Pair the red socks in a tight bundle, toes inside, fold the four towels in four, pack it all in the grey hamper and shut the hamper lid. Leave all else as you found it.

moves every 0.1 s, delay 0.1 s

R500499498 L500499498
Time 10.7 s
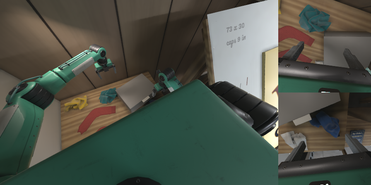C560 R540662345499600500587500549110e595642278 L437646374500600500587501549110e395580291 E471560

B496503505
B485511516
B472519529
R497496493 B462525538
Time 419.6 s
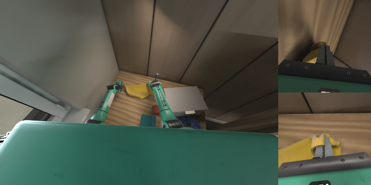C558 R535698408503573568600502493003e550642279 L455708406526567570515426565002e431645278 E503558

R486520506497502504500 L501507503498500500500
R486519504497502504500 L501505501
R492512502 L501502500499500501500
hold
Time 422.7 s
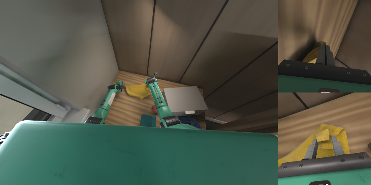C558 R529695404509584554592513464039e546639283 L456712408525568568516427567002e432644282 E503558

R504503488493515506500e502496507
R505504487493515506500e501496506
R507505487493515506500
R507505488493515505500
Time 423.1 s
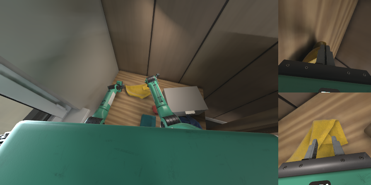C558 R530696399512590543581516444039e546639284 L456712407525568569515427567002e432644282 E503558

R506506488493515505500e500496508 L500499499
R506506489493515506500e506496509
R507508489494514505500e505496509 L500499499
R507510489494513505500
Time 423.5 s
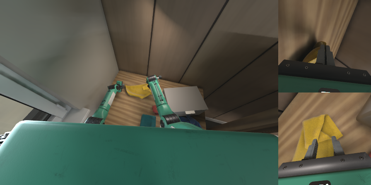C558 R533699394513594530566515426039e546638286 L456712407525568568515427567002e433644282 E503558

R506513489494512505500
R506515490494512505500
R505518490495512505500
R506521490495512504500
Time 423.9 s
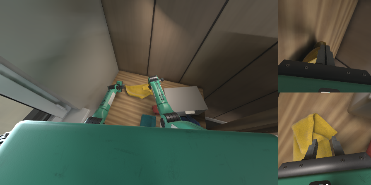C558 R535705390511597520551512415039e546637288 L456712407525568569515427567002e432644282 E503558

R506524490494512504500
R506523492495511504500
R504514495497507503500
hold
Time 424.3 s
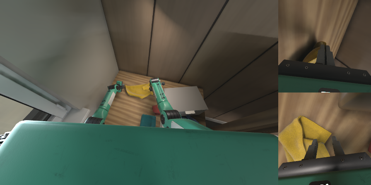C558 R538715387507599511535507407039e546634292 L456712407525568568515427567002e432644282 E503558

hold
hold
hold
hold
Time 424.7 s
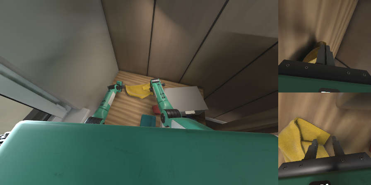C558 R538716387506599509532507406039e546634292 L456712407525568569515427567002e432644282 E503558

R501499499
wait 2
R504505498
R506512498
R506514499
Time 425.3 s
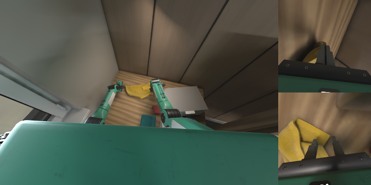C558 R539718386506599509533507406039e547634293 L456712407525568569515427567002e432644282 E503558

R504511499
R502509498
R501507498
hold
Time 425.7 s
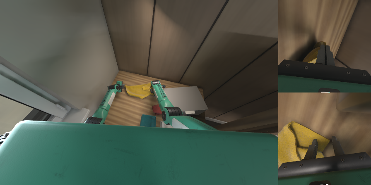C558 R540723386506599509533507406039e548632295 L455712407525568568515427567002e432644282 E503558

hold
hold
hold
R500502500500500500495
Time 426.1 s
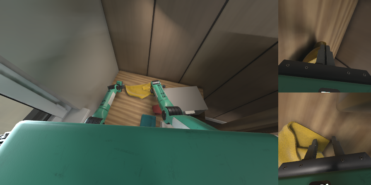C558 R540723387506599509533507406039e548632296 L456712408525568569515427567002e432644282 E503558

R500502502500500500489
R499502502
R500502501500500500490
R500502501500500500490
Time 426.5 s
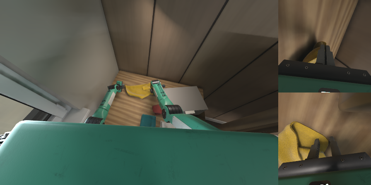C558 R540723388506599510533507406019e548630298 L456712408525568569515427567002e432644282 E503558

R500503499500500500496
R500503500
R500503500499500500493
R500503500499500500493
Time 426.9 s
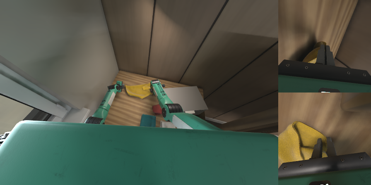C558 R539723390506599510533508406005e548629300 L456712408525568569515427567002e432644283 E503558

R500503499
hold
hold
hold
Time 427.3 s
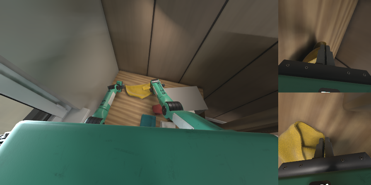C558 R539723390506599509533507406004e548627302 L456712408525568569515427567002e432644283 E503558

hold
Re506498504
hold
R502504497e510497505
R502504497500501500500e511495506
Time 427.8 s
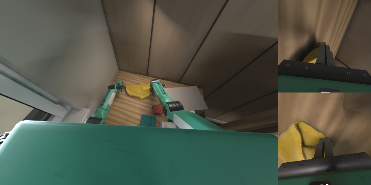C558 R539723390506599509533507406004e549627302 L456711408525568569515427567002e432644282 E503558

R499502495500500501500e510500500 L498500498
R494499492501500504500e506510489 L493501495499501502500
R489496489502500506500e504516480 L489501491
R487493487503500506500 L488500489498501502500
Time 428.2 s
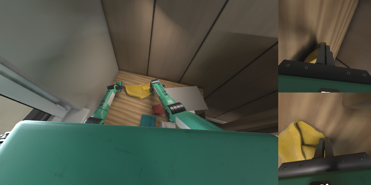C558 R537722388503599511532509406004e553629299 L453712406525569568517428567002e431644281 E503558

R486493486503499507500 L488500487498501502500
R486495485503499509500 L487501486498501503500
R487496484503500510500 L487502484498501503500
R487497483504500510500 L487502483498502503500
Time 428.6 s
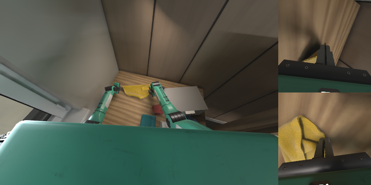C558 R532720383492599515532517407004e555637289 L448713401523572566520430569002e428646277 E503558

R487497482504499510500 L487502483498502503500
R488497481504499510500 L488502482
R489497482504500510500 L489501482499501502500e489502488
R490499483504500510500 L491502482498501502500e490502488
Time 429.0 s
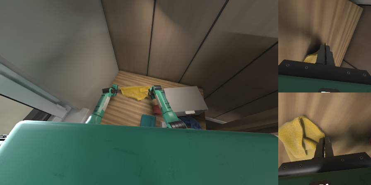C558 R527719376478595520529526408004e555644277 L443714394523574564523433570002e424647271 E503558

R491499484503499510500 L492502484498501502500e492502489
R492499484503499509500 L493502484499501502500e493502489
R492498484504499509500 L493502484499501502500
R493498484504500509500 L494501484499500502500
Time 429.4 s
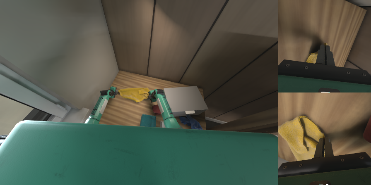C558 R523719370465591524526534410004e556648267 L439715388521576562526435571002e420648265 E503558

R495498488503500507500 L495501488
R498499494 L498500494
hold
hold
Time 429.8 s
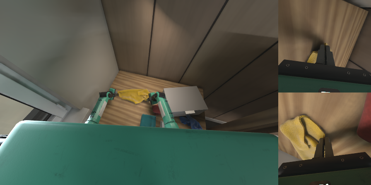C558 R521718367458587527523539411004e556649262 L438715385520576561527435571002e419649262 E503558

hold
R500499498
hold
R500499497
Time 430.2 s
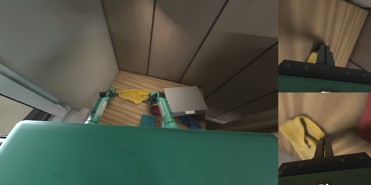C558 R521718366458587527523539411004e556649261 L438715384520576561527435572002e419649261 E503558

hold
R500500499
hold
R500499499
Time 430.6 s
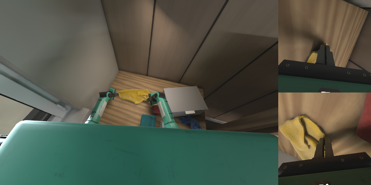C558 R521719366458587527523539411004e556650261 L438715384520576561527435572002e419649261 E503558

L501499499500501500510
hold
L500498499
hold
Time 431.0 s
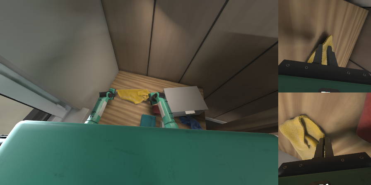C558 R521719366458587527523539411004e556650261 L438716384521576561527435571012e418649262 E503558

L500498499500500500513
hold
L501496498500500501505
L500490494498502501500
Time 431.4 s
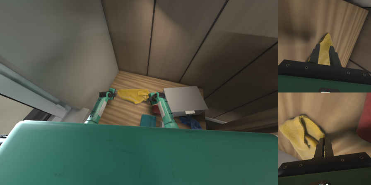C558 R521719366458587527523539411004e556650261 L438715384521577561527436571030e418649262 E503558

L499484490496504502504
L498478486495505502500
L499475484495506502500
L504480488494507503500
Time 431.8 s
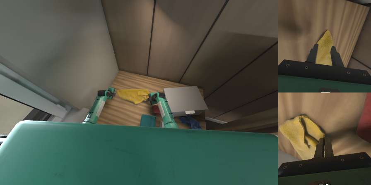C558 R521719366458587527523539411004e556650261 L437708380522580556533440573034e415649259 E503558

L513487493492509504500
L527492497490511505500
L540494497489512505500
L547497497490511504500
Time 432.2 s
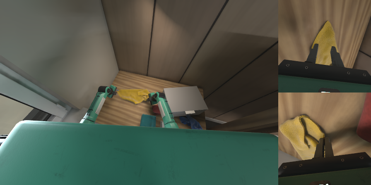C558 R521719366458587527523539411004e556649261 L445703378524587542546452574034e413647263 E503558

L546498497490511504500
L544498499491510504500
L542499503492509504500
L541501505492509504500
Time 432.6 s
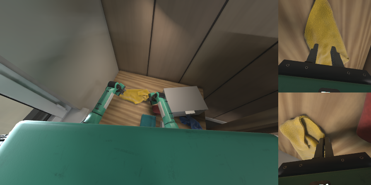C558 R521719366458587527523539411004e556650261 L463703378524593527559465572034e420646273 E503558

L541502506492509504500
L538502506492508503500
L535503505492508503500
L531504504494507503500
